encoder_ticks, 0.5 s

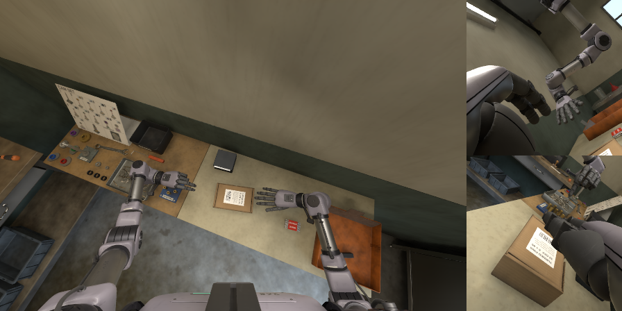R joints -19 19 110 67 -80 -79, 273 -210 137, 0 21 -98, 15 97 21, 29, tips 55 104 74, 30 143 98, 5 153 102, -20 145 98, -44 122 86. L joints 12 22 59 107 -112 -107, 345 212 193, -15 -80 -59, 11 57 -81, 60, tips 15 -9 124, 24 -84 125, 5 -84 125, -11 -40 66, -27 -37 60. Torso joints 718. Base. Head 0 69. Camera 216 0 965, 36 0 -93, 0 -100 0
1829,2269,3298,2805,1138,1148,29,55,104,74,30,143,98,5,153,102,-20,145,98,-44,122,86,2190,2300,2720,3268,775,829,60,15,-9,124,24,-84,125,5,-84,125,-11,-40,66,-27,-37,60,718,0,0,2048,2049,2830

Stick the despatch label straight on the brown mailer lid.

1824,2285,3307,2821,1141,1156,29,55,104,75,30,143,98,5,153,103,-20,145,97,-44,121,86,2189,2300,2720,3267,775,829,60,15,-9,124,24,-84,125,5,-84,125,-11,-40,66,-27,-38,59,718,0,0,2048,2049,2830
